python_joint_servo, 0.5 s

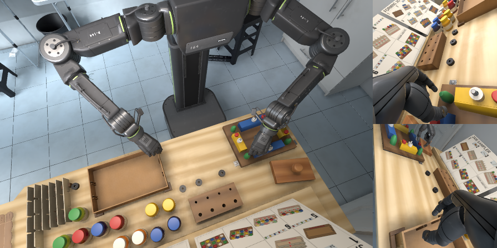R joints 89 91 -117 119 84 -29 -13, 399 -334 74, 0 0 -100, 78 63 0, 19, tips 13 17 104, 13 62 106, 5 36 62, -8 34 56, -18 33 50. L joints 80 35 -106 97 60 -35 30, 528 54 49, -1 1 -100, -68 73 1, 20, tips 13 -17 104, 13 -62 105, 6 -37 62, -8 -34 55, -18 -33 50. Torso joints 672. Base. Camera 695 -289 845, -42 14 -90, 33 94 -1
right.servo_j([1.548, 1.587, -2.038, 2.083, 1.465, -0.508, -0.235])
right.gripper.move(0.019)
right.move_thumb(0.013, 0.017, 0.104)
right.move_index(0.013, 0.062, 0.106)
right.move_middle(0.005, 0.036, 0.062)
right.move_ring(-0.008, 0.034, 0.056)
right.move_little(-0.018, 0.033, 0.050)
left.servo_j([1.393, 0.619, -1.857, 1.693, 1.050, -0.617, 0.516])
left.gripper.move(0.020)
left.move_thumb(0.013, -0.017, 0.104)
left.move_index(0.013, -0.062, 0.105)
left.move_middle(0.006, -0.037, 0.062)
left.move_ring(-0.008, -0.034, 0.055)
left.move_little(-0.018, -0.033, 0.050)
torso.move(0.672)
base.move(0.000, 0.000, 0.000)

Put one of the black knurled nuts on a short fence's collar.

right.servo_j([1.547, 1.587, -2.039, 2.083, 1.464, -0.505, -0.235])
right.move_ring(-0.009, 0.034, 0.055)
right.move_little(-0.018, 0.033, 0.049)
left.servo_j([1.262, 0.192, -1.740, 1.365, 0.727, -0.893, 1.062])
left.gripper.move(0.019)
left.move_middle(0.006, -0.036, 0.061)
left.move_little(-0.018, -0.032, 0.049)
